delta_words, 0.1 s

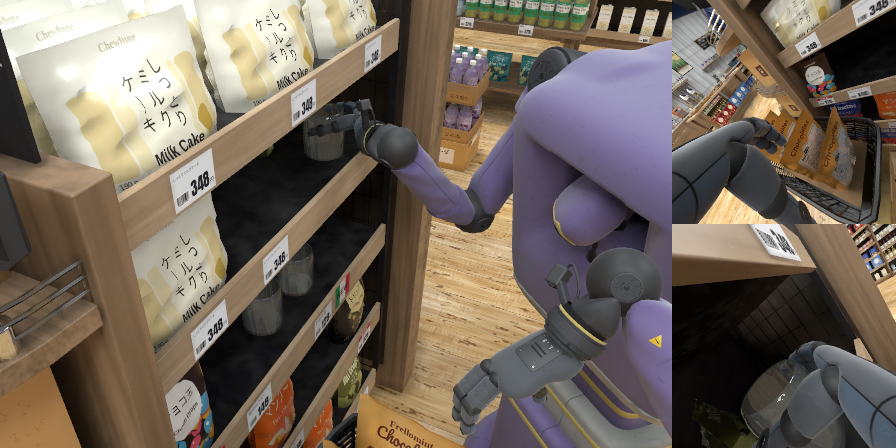R -20 464 1049, -91 21 35, 36 0 93, 79, tips 17 -11 104, 26 83 106, 7 84 106. L 200 554 442, 0 100 0, 95 0 33, 83, tips 17 11 104, 26 -92 107, 7 -92 107. Camera 808, 0 56 83, 100 -1 0

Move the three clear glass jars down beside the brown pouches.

R right 30 up 21 near 14 cw 2 close 15t500528504i500476498m500484499 L right 0
